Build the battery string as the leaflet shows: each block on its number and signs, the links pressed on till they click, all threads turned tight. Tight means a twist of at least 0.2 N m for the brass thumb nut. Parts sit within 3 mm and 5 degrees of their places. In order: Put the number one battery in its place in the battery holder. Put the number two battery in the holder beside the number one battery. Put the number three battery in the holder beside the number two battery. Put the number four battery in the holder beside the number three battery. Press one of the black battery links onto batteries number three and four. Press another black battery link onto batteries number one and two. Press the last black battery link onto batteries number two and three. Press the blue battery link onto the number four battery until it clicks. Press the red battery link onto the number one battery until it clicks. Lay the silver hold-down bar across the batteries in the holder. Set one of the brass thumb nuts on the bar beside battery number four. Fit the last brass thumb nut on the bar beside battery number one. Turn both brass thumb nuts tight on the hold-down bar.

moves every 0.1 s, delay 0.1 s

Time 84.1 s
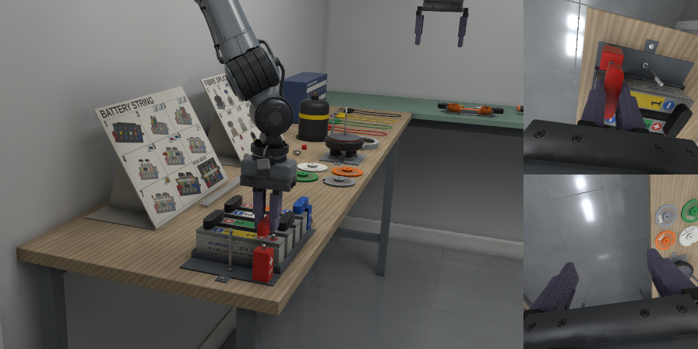C516 R611525643500600500406500533094e665404630 L506605515500600500405500532019e473490565

hold
hold
hold
L500504499
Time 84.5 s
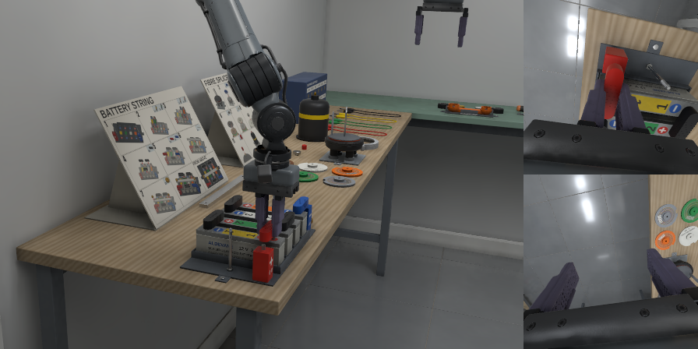C516 R611525643500600500406500533094e665404630 L506606515500600500405500532019e473491565

L500508499500501500500
L500508500
L500508501
L500509500
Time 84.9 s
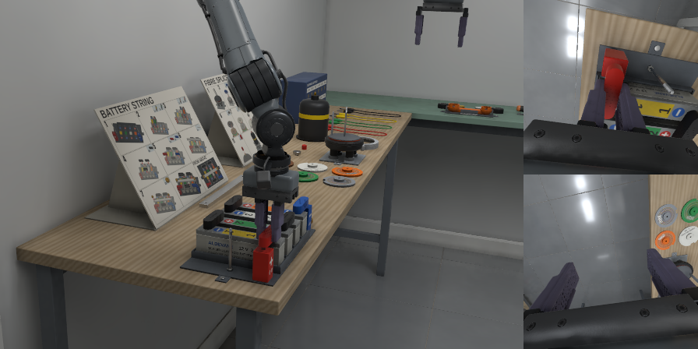C516 R611525643500600500406500533094e665404630 L506609515500600500406500533019e475492564

L501510500
L500511500
L500514500
L500515500
